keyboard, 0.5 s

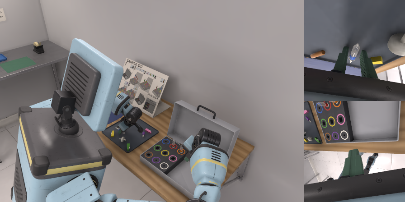R 159 806 748, -25 89 38, 69 44 -58, 0. L -182 1003 1158, -42 85 33, -63 -1 -78, 26. Base. Camera 1022, 0 56 83, 100 0 0

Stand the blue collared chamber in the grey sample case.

L> r5 x26
